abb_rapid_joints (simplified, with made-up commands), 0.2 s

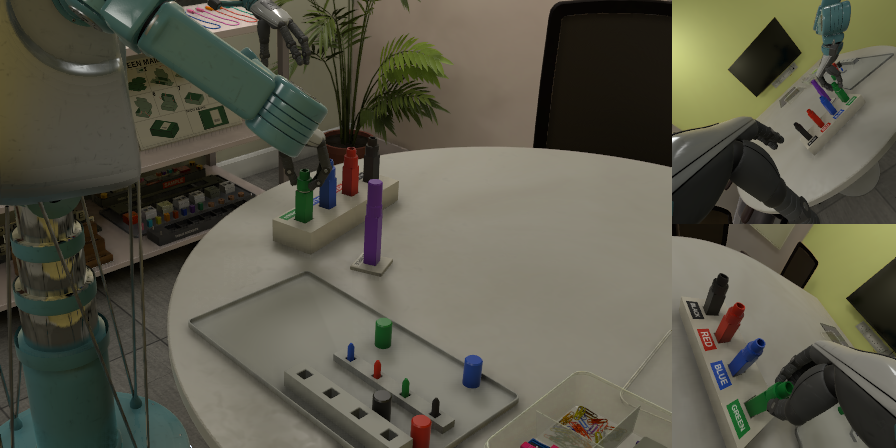R joints 50 44 -77 123 21 -110 118, 398 -238 125, 0 0 -100, 65 -76 0, 20, tips 15 30 124, 21 65 125, 4 64 125. L joints 68 24 -52 56 100 -69 -64, 592 103 234, 4 -26 -97, -17 95 -26, 96, tips 15 12 123, 21 -106 124, 4 -106 125. Torso joints 352. Base. Camera -444 -1375 747, 56 69 -45, 78 -62 2
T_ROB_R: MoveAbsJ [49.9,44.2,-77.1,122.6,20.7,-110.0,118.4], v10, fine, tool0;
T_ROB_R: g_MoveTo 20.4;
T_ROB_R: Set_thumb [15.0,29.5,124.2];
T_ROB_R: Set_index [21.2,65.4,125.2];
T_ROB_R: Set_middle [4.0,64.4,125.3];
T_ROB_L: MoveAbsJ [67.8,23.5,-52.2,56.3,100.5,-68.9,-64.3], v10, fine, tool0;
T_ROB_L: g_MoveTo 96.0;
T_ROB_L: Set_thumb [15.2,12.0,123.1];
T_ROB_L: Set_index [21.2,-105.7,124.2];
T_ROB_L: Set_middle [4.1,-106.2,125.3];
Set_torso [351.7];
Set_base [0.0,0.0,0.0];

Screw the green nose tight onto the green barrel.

T_ROB_R: MoveAbsJ [50.1,45.2,-77.8,123.5,20.1,-108.1,116.4], v20, fine, tool0;
T_ROB_R: g_MoveTo 21.7;
T_ROB_R: Set_thumb [15.0,28.4,124.2];
T_ROB_R: Set_index [21.1,66.4,125.2];
T_ROB_R: Set_middle [3.8,65.3,125.4];
T_ROB_L: MoveAbsJ [67.8,23.5,-52.2,56.4,100.5,-68.9,-64.2], v10, fine, tool0;
Set_base [0.2,0.1,0.0];
